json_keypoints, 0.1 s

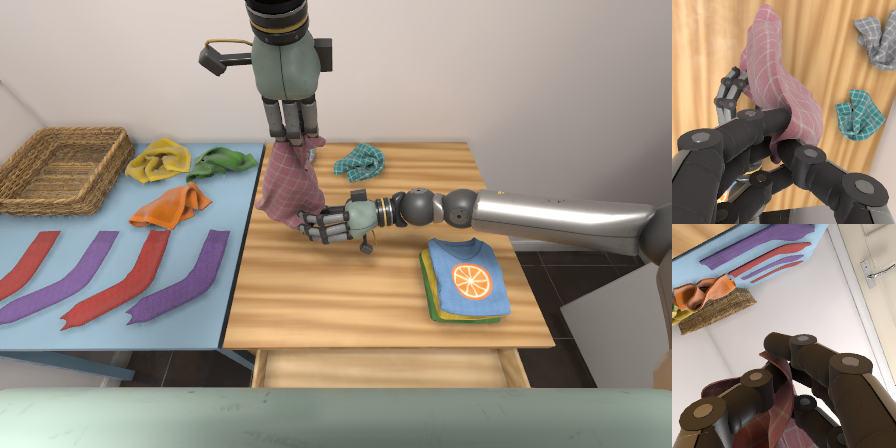R 462 61 976, -6 98 -16, -94 0 35, 0, tips 0 -6 146, 23 -4 145, 0 10 148, -23 -4 145. L 491 57 1188, 20 0 -98, 98 2 20, 0, tips 0 4 144, 23 -4 145, 0 -14 148, -23 3 145. Base. Head 0 54. Camera 128 -1 1447, 58 0 -82, 0 -100 0
{"right": {"points": [469.3, -57.4, 996.0, 471.5, 60.7, 972.9, 452.8, 60.7, 979.8], "thumb": [0.0, -5.9, 145.6], "index": [23.0, -3.9, 145.0], "middle": [0.0, 10.0, 148.3], "ring": [-23.0, -4.4, 144.9]}, "left": {"points": [466.7, 57.2, 1305.6, 501.0, 57.5, 1190.2, 480.9, 57.2, 1186.0], "thumb": [0.0, 4.4, 144.5], "index": [23.0, -4.0, 144.9], "middle": [0.0, -13.8, 147.6], "ring": [-23.0, 3.3, 144.7]}, "base": [0.0, 0.0, 0.000], "head": [0.001, 0.950]}

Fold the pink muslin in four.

{"right": {"points": [471.0, -60.4, 1008.0, 472.6, 56.7, 979.9, 453.7, 56.8, 986.5], "thumb": [0.0, 4.4, 140.9], "index": [23.0, -4.1, 144.9], "middle": [0.0, 0.4, 145.0], "ring": [-23.0, -4.1, 144.8]}, "left": {"points": [467.1, 63.9, 1302.9, 501.1, 62.3, 1187.4, 481.5, 61.9, 1183.4], "thumb": [0.0, -2.7, 141.1], "index": [23.0, -3.6, 144.8], "middle": [0.0, -6.0, 145.1], "ring": [-23.0, 3.5, 144.6]}, "base": [-0.1, 0.0, 0.000], "head": [0.003, 0.950]}
